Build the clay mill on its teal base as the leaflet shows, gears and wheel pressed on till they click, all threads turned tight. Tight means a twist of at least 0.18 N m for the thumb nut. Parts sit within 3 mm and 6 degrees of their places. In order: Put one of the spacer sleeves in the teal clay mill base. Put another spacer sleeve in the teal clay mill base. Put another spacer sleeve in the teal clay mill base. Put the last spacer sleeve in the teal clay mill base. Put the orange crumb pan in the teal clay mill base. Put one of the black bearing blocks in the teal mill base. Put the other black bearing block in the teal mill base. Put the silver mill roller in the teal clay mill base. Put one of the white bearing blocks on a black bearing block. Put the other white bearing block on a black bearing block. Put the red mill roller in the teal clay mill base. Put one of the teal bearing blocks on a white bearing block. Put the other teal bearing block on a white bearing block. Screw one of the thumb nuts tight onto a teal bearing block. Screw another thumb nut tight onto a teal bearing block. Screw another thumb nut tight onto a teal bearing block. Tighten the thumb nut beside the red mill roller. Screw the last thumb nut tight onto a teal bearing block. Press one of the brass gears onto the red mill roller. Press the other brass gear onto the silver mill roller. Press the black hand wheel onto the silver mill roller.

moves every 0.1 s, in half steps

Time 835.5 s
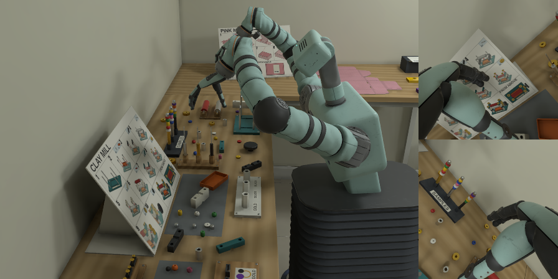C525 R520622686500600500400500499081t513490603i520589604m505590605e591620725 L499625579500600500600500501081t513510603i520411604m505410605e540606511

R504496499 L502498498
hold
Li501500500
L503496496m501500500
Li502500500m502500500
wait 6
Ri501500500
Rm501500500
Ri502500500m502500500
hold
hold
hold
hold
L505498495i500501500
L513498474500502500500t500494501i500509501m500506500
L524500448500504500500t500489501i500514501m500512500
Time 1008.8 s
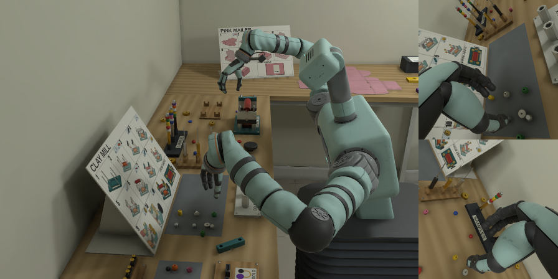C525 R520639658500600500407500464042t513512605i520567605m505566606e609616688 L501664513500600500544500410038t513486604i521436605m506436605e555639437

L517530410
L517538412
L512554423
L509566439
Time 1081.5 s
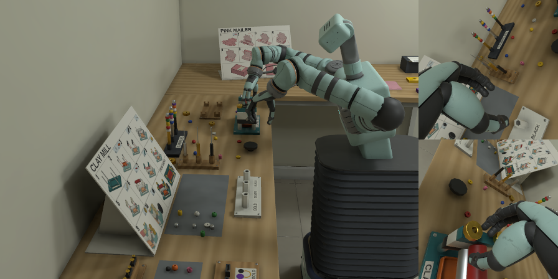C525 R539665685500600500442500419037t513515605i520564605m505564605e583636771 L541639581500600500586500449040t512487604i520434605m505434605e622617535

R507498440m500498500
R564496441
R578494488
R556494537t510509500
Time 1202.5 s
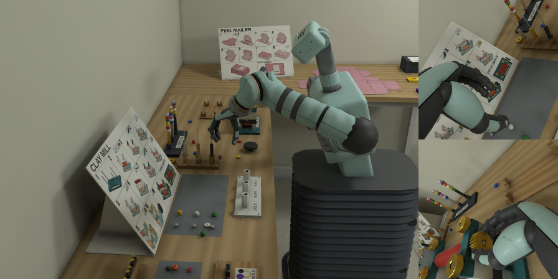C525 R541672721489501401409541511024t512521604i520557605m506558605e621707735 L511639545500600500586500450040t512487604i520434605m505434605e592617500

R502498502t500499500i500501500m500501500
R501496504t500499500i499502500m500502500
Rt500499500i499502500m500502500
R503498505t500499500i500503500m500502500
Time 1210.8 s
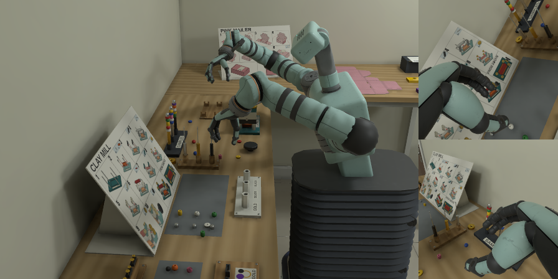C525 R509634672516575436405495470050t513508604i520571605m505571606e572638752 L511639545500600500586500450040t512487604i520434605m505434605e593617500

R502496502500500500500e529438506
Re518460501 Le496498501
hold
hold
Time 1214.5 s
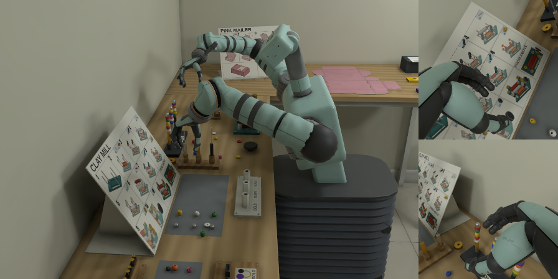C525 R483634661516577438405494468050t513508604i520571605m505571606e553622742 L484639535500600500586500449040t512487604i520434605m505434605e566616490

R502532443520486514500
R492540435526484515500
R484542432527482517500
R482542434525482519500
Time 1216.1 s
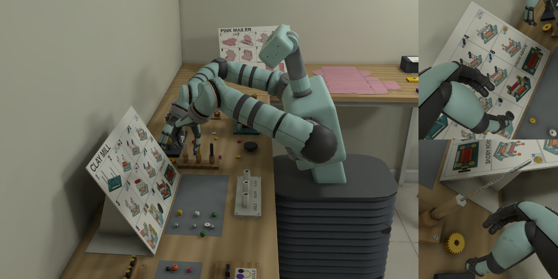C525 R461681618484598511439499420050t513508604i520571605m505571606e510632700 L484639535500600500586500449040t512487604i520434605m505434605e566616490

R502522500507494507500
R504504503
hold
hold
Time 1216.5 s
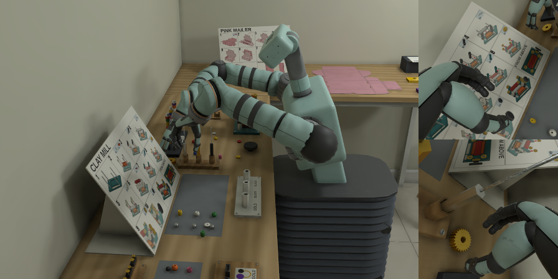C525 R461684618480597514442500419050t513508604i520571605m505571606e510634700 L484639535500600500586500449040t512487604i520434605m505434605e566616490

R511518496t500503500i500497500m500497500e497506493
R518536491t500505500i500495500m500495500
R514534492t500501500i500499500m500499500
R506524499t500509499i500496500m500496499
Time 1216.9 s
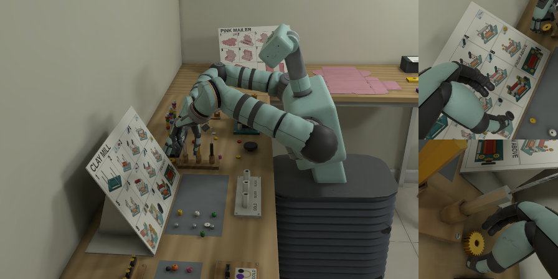C525 R463691617480597514442500419044t513511604i520567605m505567606e509636699 L484639535500600500586500449040t512487604i520434605m505434605e566616490

R504512503t500502500i500498500m500498500
Rt500508499i500495499m500495499
Rt500498500i500499500m501500500
Rm500501500
Rt500501500i500498500m500498500
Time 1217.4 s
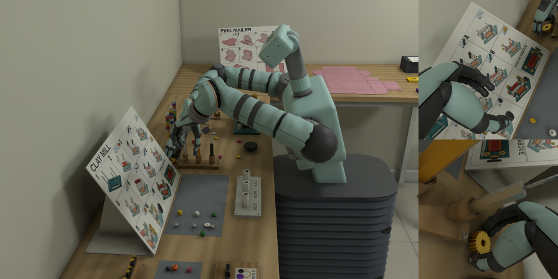C525 R463692617480597514442500419038t513515604i520564605m506565605e509637699 L484639535500600500586500449040t512487604i520434605m505434605e566616490

Rt500508500i500492500m500491500
Rt500511500i500488500m500488500
Rt500501500i500498500m500499500
Rt501510498i500497499m500497498
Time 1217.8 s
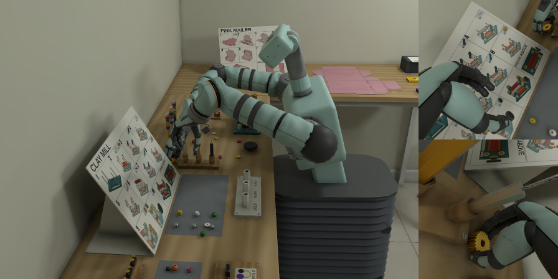C525 R463692617480597514442500419027t513519605i520558606m506558606e509637699 L484639535500600500586500449040t512487604i520434605m505434605e566616490

Rt502522493i499493497m499493496
Rt502524492i499491497m499490496
Rt501516495i499492498m500492497
Rt501517495i499490498m500489497
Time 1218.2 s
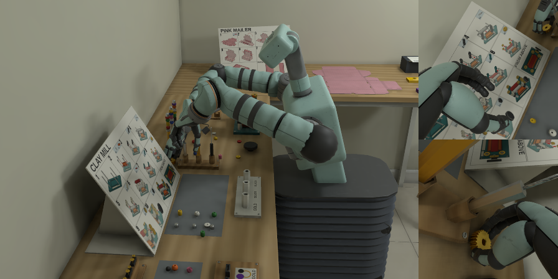C525 R463692617480597514442500419024t514522604i520559605m505559605e509637699 L484639535500600500586500449040t512487604i520434605m505434605e566616490

hold
hold
R502484500
R502466502
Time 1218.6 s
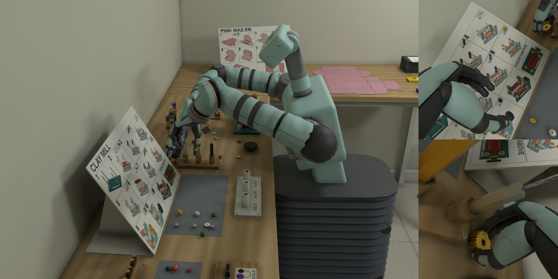C525 R463691617480597514442500419024t514522604i520558605m505559605e509636699 L484639535500600500586500449040t512487604i520434605m505434605e566616490

R501436504
R505410507
R506394511t501521493i498489497m500489496
R509390516500502498500t501524492i498488497m500487495
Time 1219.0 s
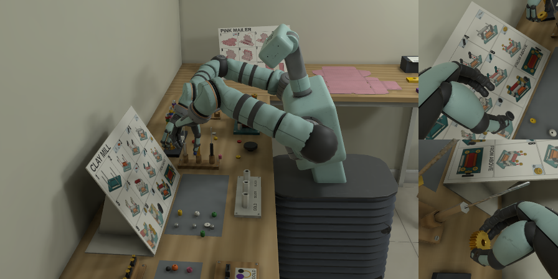C525 R463674618480597514442500419024t514522604i520558605m505559605e512627700 L484639535500600500586500449040t512487604i520434605m505434605e566616490

R510396522493508493500t502527490i498487496m500486494
R509406530486514485500
R511416537481520482500
R513422541479522480500
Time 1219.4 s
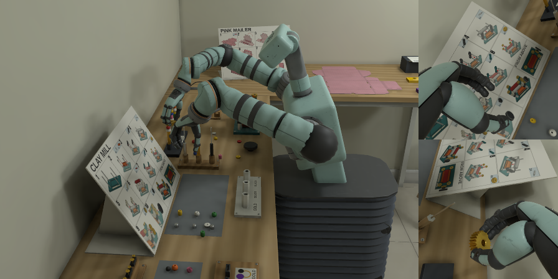C525 R466654623490599506434498425024t513522604i520558605m506558605e517617705 L484639535500600500586500449040t512487604i520434605m505434605e566616490

R515428548480522478500
R519434552477522479500
R520442559477524479500
R522450565480524478500
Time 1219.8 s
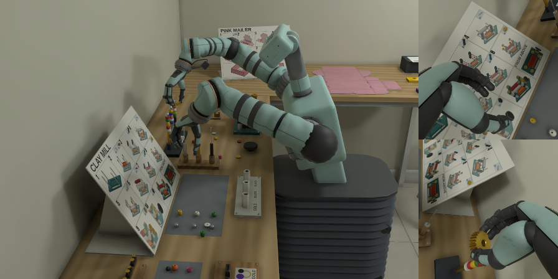C525 R470640634506599490422498438024t513522604i520558605m506558605e524613714 L484639535500600500586500449040t512487604i520434605m505434605e566616490

R525458572480522478500
R525466572479522480500e546496549
R521476561483518483500
R518486546488514488500
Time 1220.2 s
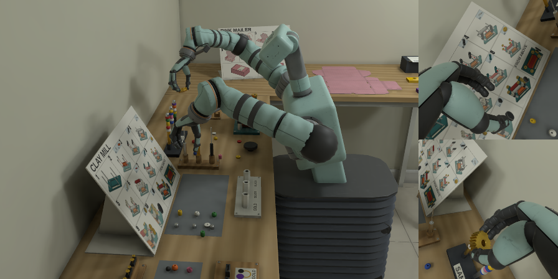C525 R475633648517595473413502451024t513522604i520558605m506558605e534612725 L484639535500600500586500449040t512487604i520434605m505434605e566616490

R511492527493508493500
hold
hold
hold
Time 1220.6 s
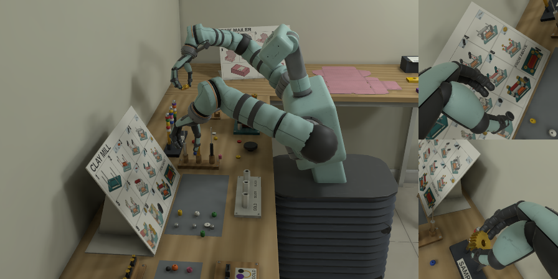C525 R476632651520593469411504454024t513522604i520558605m506558605e536613728 L484639535500600500586500449040t512487604i520434605m505434605e566616490

Re488514498
Re474536497
Re468552498
Re465554491
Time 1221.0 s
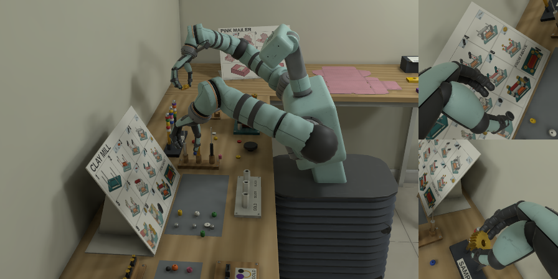C525 R476632651519593470411504454024t513522604i520558605m506558605e533619728 L484639535500600500586500449040t512487604i520434605m505434605e566616490

Re463558489 Le492504499
Re453574481
R502498502500500500500e456572475
Re461562470
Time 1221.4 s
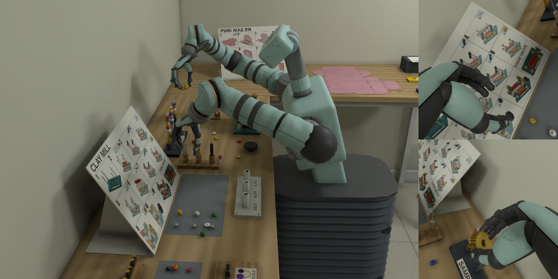C525 R476632651519593470411504454024t513522604i520558605m506558605e525632725 L484639535500600500586500449040t512487604i520434605m505434605e566616489

Re465556469
hold
R502498500
hold
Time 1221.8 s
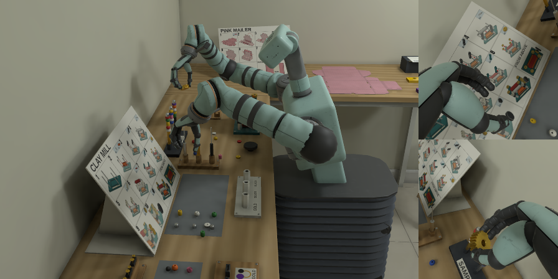C525 R476632651519593470411504454024t513522604i520558605m506558605e521639721 L484639535500600500586500449040t512487604i520434605m505434605e566616489

hold
hold
B494496500
B483489500
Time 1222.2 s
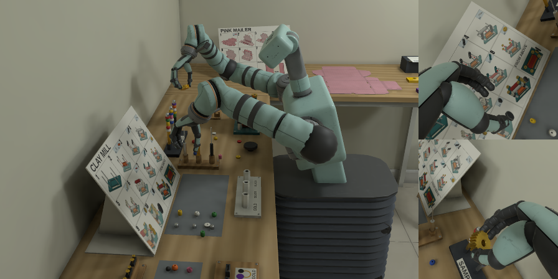C525 R476632651520593470411504454024t513522604i520558605m506558605e522638722 L484639535500600500586500449040t512487604i520434605m505434605e567616490

B472481500
B462475500
B455471499
B451469499
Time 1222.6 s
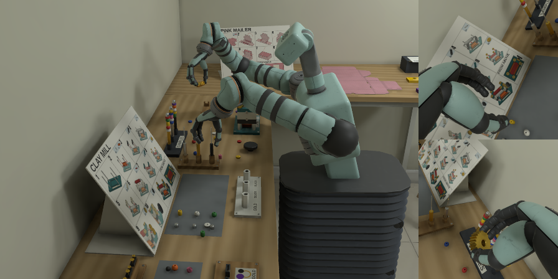C525 R494632661519593470411504454024t513522604i520558605m506558605e539638731 L502638545500600500586500449040t512487604i520434605m505434605e584616499

B452469500
B458472500
B466477500
B476484500
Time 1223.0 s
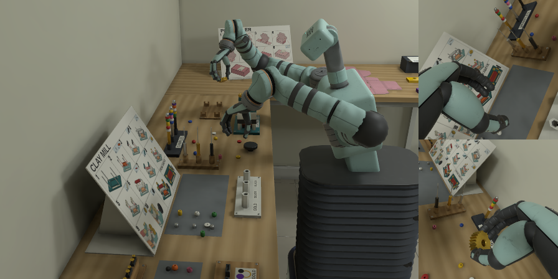C525 R514632671519593470411503454024t513522604i520558605m506558605e558639741 L522638555500600499586500449040t512487604i520434605m505434605e602616509

B488492500
hold
hold
hold
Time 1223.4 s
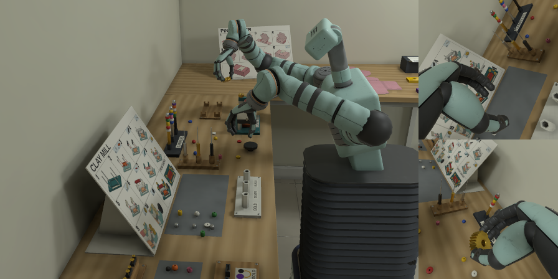C525 R516633673520593470411504454024t513522604i520558605m506558605e561639742 L524639557500600500586500449040t512487604i520434605m505434605e605617511

hold
hold
hold
hold
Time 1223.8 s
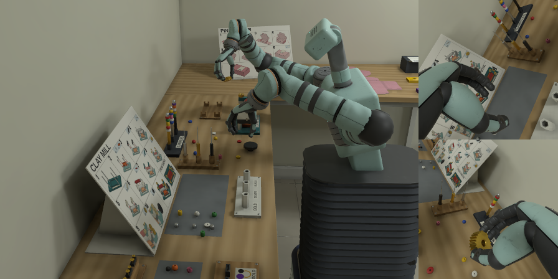C525 R517632673519593470411504454024t513522604i520558605m506558605e561638743 L525639557500600500586500449040t512487604i520434605m505434605e606616511

hold
hold
R512496525493506497500
R523498551485512491500
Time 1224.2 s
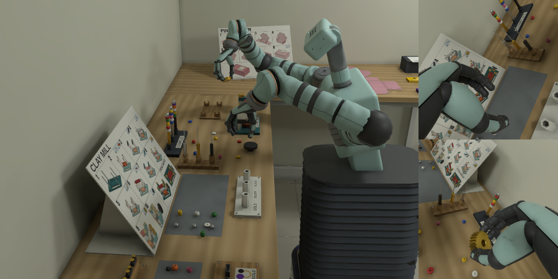C525 R517632674520592468410504456024t513522604i520558605m506558605e563639744 L524639556500600500586500449040t512487604i520434605m505434605e606616511

R529504573480516488500
R531510583476520485500
R532518587476522485500e574536563
R533524586476520485500e579540558
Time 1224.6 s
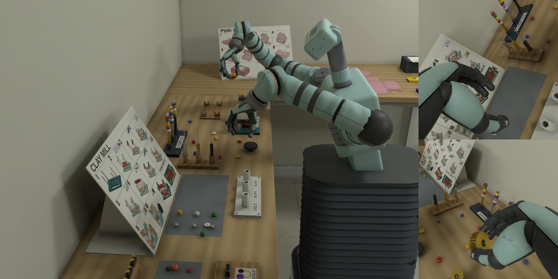C525 R523634691522583449405506468024t513522604i520558605m506558605e577645758 L524639557500600500586500449040t512487604i520434605m505434605e606616511

R534528582475520483500e584538550
R534534580475520483500e586536543
R532540577477520483500e589538537
R531546575477522483500e584544528
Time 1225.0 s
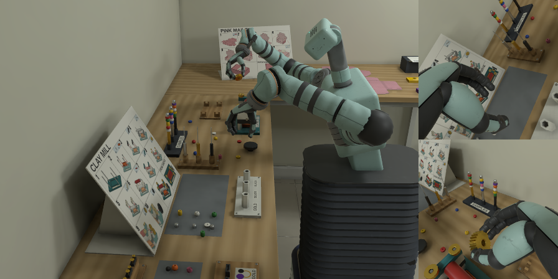C525 R530642707522569431403513482024t513522604i520558605m506558605e597653769 L524639557500600500586500449040t512487604i520434605m505434605e606616511

R529552573475522483500
R530556569475520483500
R529562564477520483500
R527566560476520485500
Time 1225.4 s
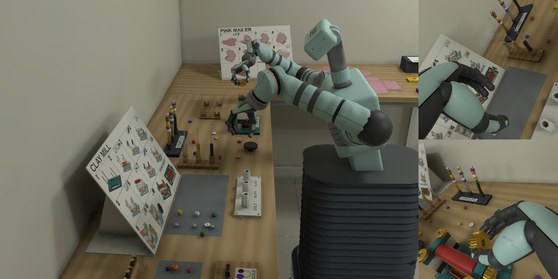C525 R536654722517552416403522494024t513522604i520558605m506558605e614665771 L524639557500600500586500449040t512487604i520434605m505434605e606617511

R527570554474520485500e557570486
R525574550475520483500e555568480
R523580541477522483500e553562477
R521580530476520485500e550558475
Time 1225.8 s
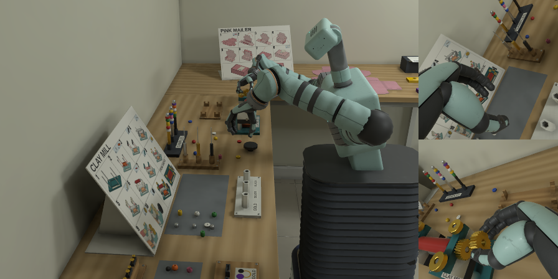C525 R541670732507533406406533505024t513522604i520558605m506558605e627680767 L524639557500600500586500449040t512487604i520434605m505434605e606616511

R517564509480516488500e535548476
R510544492488512490500e522534480
R504520489493506495500t501525491i499490497m499488496e510518488
Rt501519493i499492498m499491497
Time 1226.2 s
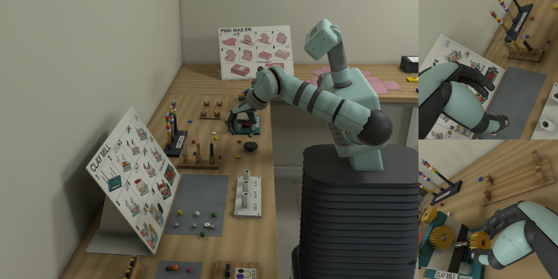C525 R543680732500522402409540509024t513522604i520558605m505558605e633688763 L524639557500600500586500449040t512487604i520434605m505434605e605616511

R502498498
Rt501519494
hold
R501496496500502500500
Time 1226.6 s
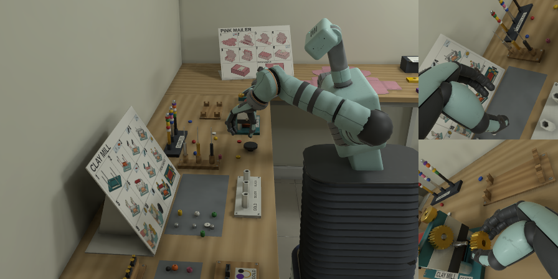C525 R543680732500522402409540509024t512522604i520558605m505559605e633688763 L524639557500600500586500449040t512487604i520434605m505434605e605616511

R499494494498504500500
R500496492
R500496490
R500496488
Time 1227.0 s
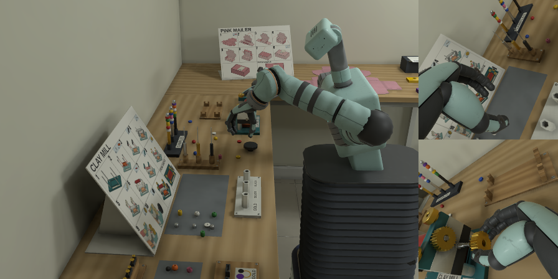C525 R542680731499521402409541510024t512522604i520558605m505559605e633688762 L524639557500600500586500449040t512487604i520434605m505434605e605616511

R500496488
R502496488
R502496488
R500498488
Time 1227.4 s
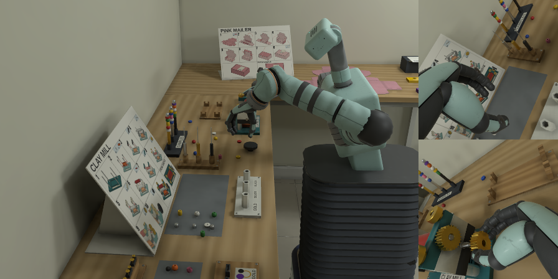C525 R542680728499521402409541510024t512522604i520558605m505559605e633689762 L524639557500600500586500449040t512487604i520434605m505434605e605616511

R500498490t503522493i498491498m500489496
R500496490t503525491i498489497m500487495
R500496488t504527489i498487496m500486494
R503498486
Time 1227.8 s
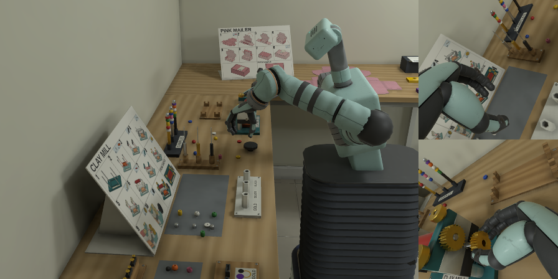C525 R541680726499521402409541510024t513522604i520558605m505559605e633689762 L524639557500600500586500449040t512487604i520434605m505434605e605616511

R502498488m500486495
R500496488
R500496488
R500498490
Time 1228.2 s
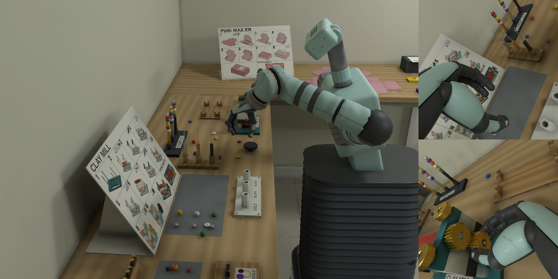C525 R541680723499521402409541510023t514522604i520558605m505558605e633689762 L524639557500600500586500449040t512487604i520434605m505434605e605616511

R500498488
R500498488
hold
hold
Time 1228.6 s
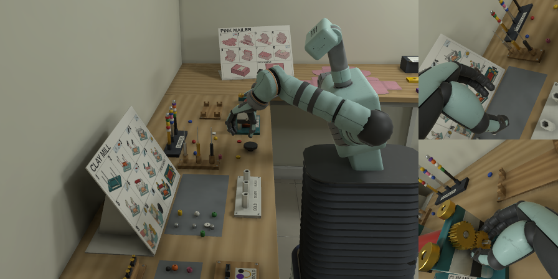C525 R541680721499521402409541510023t514522604i520558605m505558605e633690762 L524639557500600500586500449040t512487604i520434605m505434605e605616511

Rt501526490i498488497m500487495
Rt500513497i499494499m500494498
R502498502t500499500i501500500m500500501
R501498504i500501500m500501500
Rt500499500i500502500m500502500
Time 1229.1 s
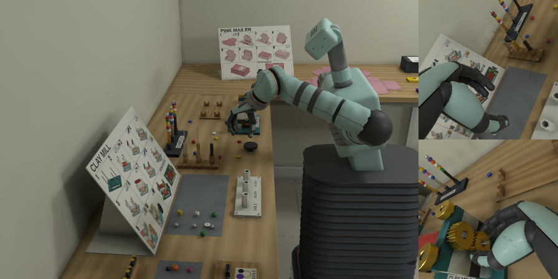C525 R541680722499521402409541510028t514519604i520559605m505560606e633690762 L524639557500600500586500449040t512487604i520434605m505434605e605616511

R502496502t500499500i499502500
R503496505t500498500i500503500m500503500
R504496511
R505494517t500498500i500500499m500501500
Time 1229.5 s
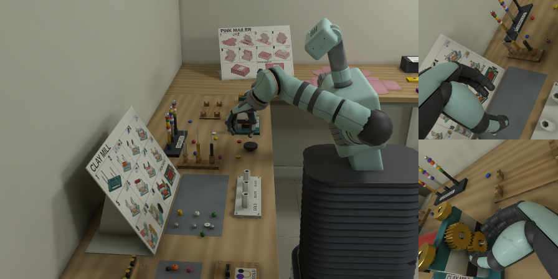C525 R541680724499521402409541510032t514517604i520562605m505562605e633689762 L524639557500600500586500449040t512487604i520434605m505434605e605616511

Ri500499500
R501496504t499499500i500501500
hold
Rm501500500
Rt499502500i500498500m501497500
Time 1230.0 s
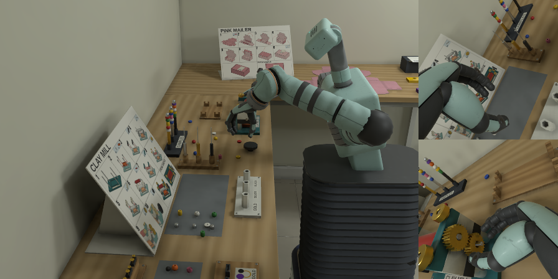C525 R541680725499521402409541510033t513516604i520563605m505562605e633689762 L524639557500600500586500449040t512487604i520434605m505434605e605616511

Rt500508500i500492500m500491500
Rt500511500i500489500m500489500
Ri500493500m500494499
Rt500503500i500495500m500496499
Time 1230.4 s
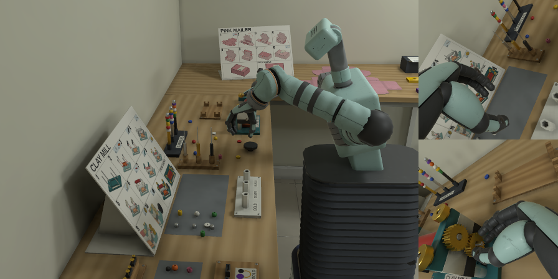C525 R541680725499521402409541510015t513526604i520553605m505553605e633689762 L524639557500600500586500449040t512487604i520434605m505434605e605616511

Rt500502500m500498500
Rt500504498i500497499m500497499
Rt500501500i500499500m500499500
R502498498t500505499i500497499m500497499
R501498492t501515495i499493498m499493497
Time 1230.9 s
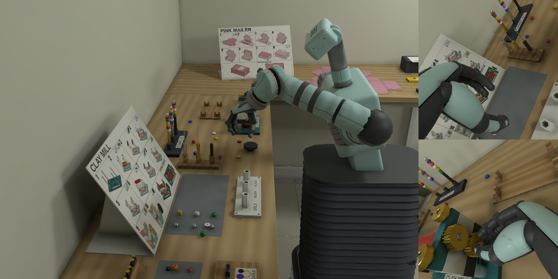C525 R541680724499521402409541510006t513530603i520549604m505549604e633689762 L524639557500600500586500449040t512487604i520434605m505434605e605616511

R500498488t500499501i500501501m500501501e493508497
R501496486e493508497
R501498482t499493502i501505502m501505502
R502498478i501506502m500502501
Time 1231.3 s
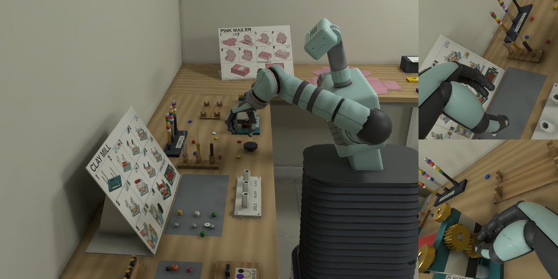C525 R541680724498521402409541510005t513531604i519545604m505551605e633690762 L524639558500600499586500449040t512487604i520434605m505434605e605616511

R500496476t499494501i501508502
R501496472t499494502i501509503
R501498472t500493502i502510503
R501498472i502511503
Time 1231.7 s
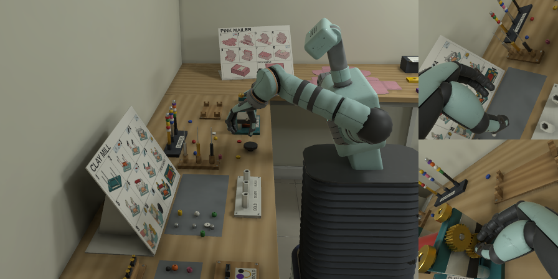C525 R541680723498520402409541510005t512531604i519546603m505551606e632690762 L524638558500600499586500449040t512487604i520434605m505434605e605616511

Rt500492502i502512503
Ri503513503
Rt500491502i503514504
R501498474t500487503i503518504m500503500
R503498482t500479502i502526503m500508500
R503498494t501471500i503534501m500513499
